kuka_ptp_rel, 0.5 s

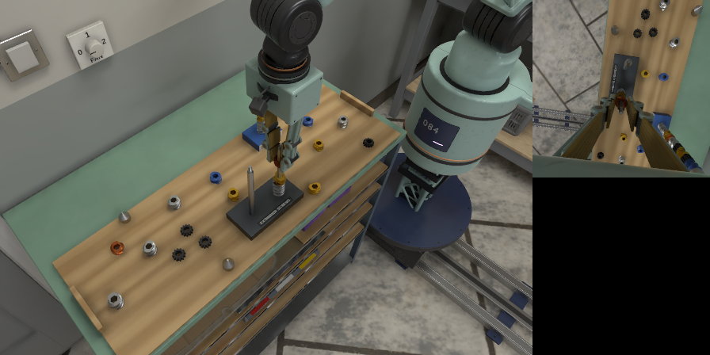R joints 10 28 108 0 44 -11, 721 -122 170, 0 0 -100, 1 -100 0, 28. Torso joints 86. Camera 1145 269 858, -42 -43 -80, -72 69 0

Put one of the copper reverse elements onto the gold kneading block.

PTP_REL {A1 0.11, A2 2.60, A3 1.58, A4 0.32, A5 -4.05, A6 -1.25}
GRIP(42.5)
